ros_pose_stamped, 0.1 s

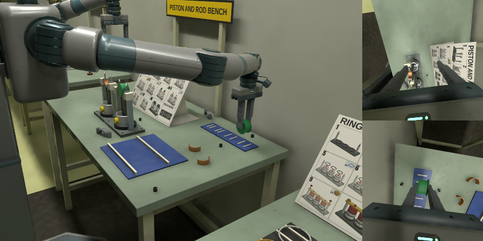R 762 -317 95, 0 0 -100, -100 -1 0, 33. L 505 374 329, -1 0 -100, 100 3 -1, 100. Base. Camera -123 -1169 604, 51 77 -38, 83 -55 1
right_pose: {position: {x: 0.7617, y: -0.3169, z: 0.0946}, orientation: {x: -0.712, y: 0.703, z: 0.003, w: 0.001}}
right_gripper: {position: 0.0332}
left_pose: {position: {x: 0.5048, y: 0.3738, z: 0.3286}, orientation: {x: -0.697, y: -0.717, z: 0.001, w: 0.003}}
left_gripper: {position: 0.0997}
base: {forward: 0.0000, left: 0.0000, turn_left: 0.000}

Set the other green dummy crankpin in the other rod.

right_pose: {position: {x: 0.7590, y: -0.3146, z: 0.0981}, orientation: {x: -0.712, y: 0.702, z: 0.000, w: 0.001}}
right_gripper: {position: 0.0232}
left_pose: {position: {x: 0.5010, y: 0.3766, z: 0.3294}, orientation: {x: -0.697, y: -0.717, z: 0.001, w: 0.001}}
base: {forward: -0.0218, left: 0.0267, turn_left: 0.001}
